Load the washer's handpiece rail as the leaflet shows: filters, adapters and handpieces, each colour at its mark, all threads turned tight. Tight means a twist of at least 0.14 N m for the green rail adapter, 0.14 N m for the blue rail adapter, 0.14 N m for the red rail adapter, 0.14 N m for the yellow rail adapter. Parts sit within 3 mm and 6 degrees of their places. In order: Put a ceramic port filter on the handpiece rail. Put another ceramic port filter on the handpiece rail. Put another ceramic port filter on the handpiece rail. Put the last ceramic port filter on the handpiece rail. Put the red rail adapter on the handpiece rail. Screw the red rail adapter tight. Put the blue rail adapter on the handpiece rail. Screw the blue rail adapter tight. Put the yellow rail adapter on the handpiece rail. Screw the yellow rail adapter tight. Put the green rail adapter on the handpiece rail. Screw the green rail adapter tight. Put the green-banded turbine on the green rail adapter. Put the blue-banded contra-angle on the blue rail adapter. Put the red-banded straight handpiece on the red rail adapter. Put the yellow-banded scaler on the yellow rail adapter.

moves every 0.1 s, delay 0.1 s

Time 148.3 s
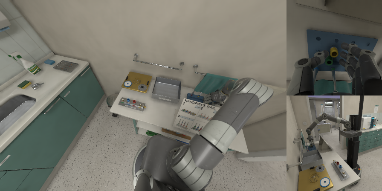C555 R662709368491600502403490521035t500470676i530528678m500528678r470528678e613584309

R500502500
Rt500499500
hold
Rt500505500i500495500m500495500r500496500
Ri500494499
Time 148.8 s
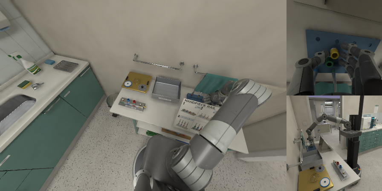C555 R663711369491600502403490521033t500470676i530528679m500527678r470527678e613585309

Rt500505500i500494499m500495500r500495500
Rt500506500i500494500m500495500r500495500
Rt500501500i500499500m500499500r500499500
Rt500503499m500497499
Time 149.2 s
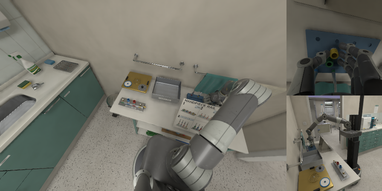C555 R663711369491600502403490521024t500475676i530521678m500523679r470521678e613585309

Rt500506497i500499499m500495498r500499499
Rt500509497i500497499m500494498r500498499
R500498500t500508497
R500489500i500497499m500492498r500497500
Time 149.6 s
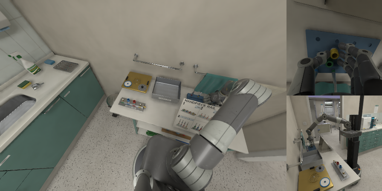C555 R663711369491600502403490521023t500478675i530520677m500524679r470521677e613585309

R498479500
R490470502500497500500m500491497
R479466505500494500500m500490497
R467464507500491500500i500499500
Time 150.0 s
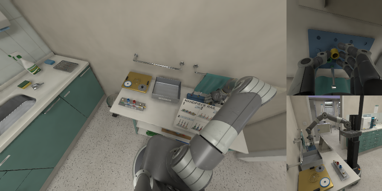C555 R660701369491600502402491517023t500478675i530518677m500524679r470518677e609575307

R458465509499489500500
R454468511499487500500
R450471512499486500500
R449474512499485500500
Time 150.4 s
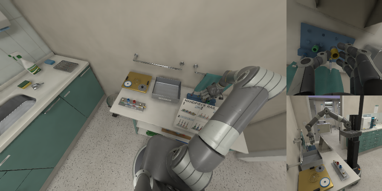C555 R644688373491600501400491503023t500478675i530517677m500524679r470518677e601564306

R447477512500484501500
R446480511500484501500
R445483511499483501500e474484502
R444487510499483500500
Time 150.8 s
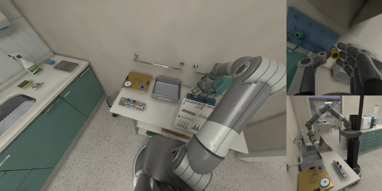C555 R618677378492600499403492476023t500478675i530517677m500524679r470518677e587552305

R442491509499482500500
R442495506499482501500
R443497505500482501500
R442501503500482500500
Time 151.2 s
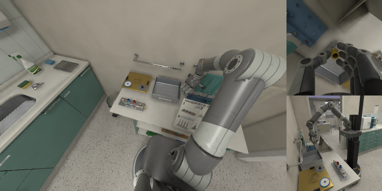C555 R592674382492600495414491451023t500478675i530517677m500524679r470518677e577548306

R442503501500482500500
R442506499500481501500
R443508498499481501500
R443510496499482500500
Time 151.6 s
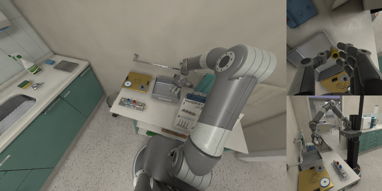C555 R567675382494600493431491428023t500478675i530517677m500524679r470518677e569547308

R443511495500483500500
R443512493500483501500
R444513493500483501500e477503509
R444514492500484500500e475504510
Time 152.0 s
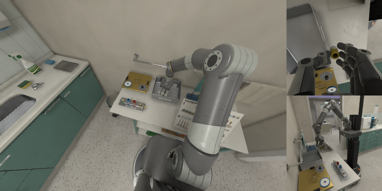C555 R542681379496600491453490412023t500478675i530517677m500524679r470518677e560548312

R443514490500484500500e476506510
R445515489500485500500t500505499m500489497
R446515490501486501500
R447516490501488501500
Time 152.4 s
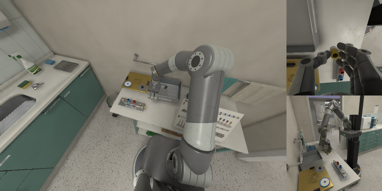C555 R520687375498600490472490404023t500478675i530517677m500524679r470518677e552551316

R450516489500489500500
R457514490500491500500t500507498r500499500
R465513491500493501500
R477513494
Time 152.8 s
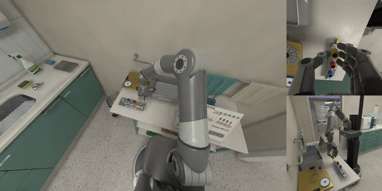C555 R497694370500600490490490401022t500477676i530517677m500523679r470518677e540557321

R486512496
R494507498500499500500
hold
hold
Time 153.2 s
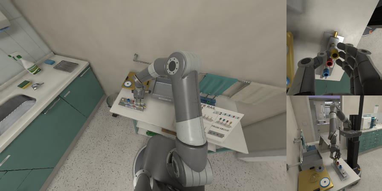C555 R491698369500600490493490401022t500477676i530517677m500523679r470517677e537559323

hold
R503502500
R506504500
R506506500
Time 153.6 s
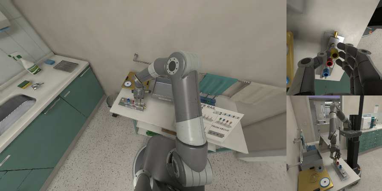C555 R492699369500600490493490401022t500477676i530517677m500523679r470517677e538560323

R502507500
R500507500
R500506500
R500505500501500500500
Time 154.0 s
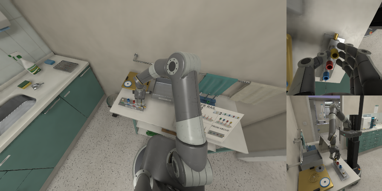C555 R493702369500600490493490401022t500477676i530517677m500523679r470517677e538561324

R500505500
hold
hold
R500502499500525500500
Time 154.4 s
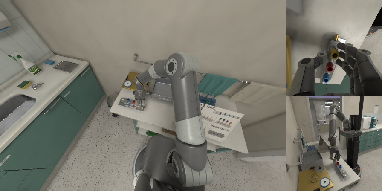C555 R493703369499600491493491401022t500477676i530517677m500523679r470517677e537562325

R501503499500550500500
R501502498500558501500e488491491
R501502498500559501500
R501502498500559500500
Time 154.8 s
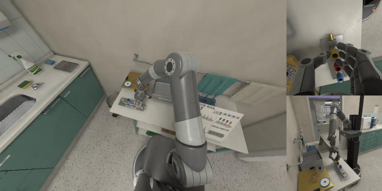C555 R493704369493600494431491428022t500478676i530517677m500523679r470517677e533558321

R501502498500559500500
R500502498500559500500
R500502498500559500500
R499502498500559500500i500499500m500489496
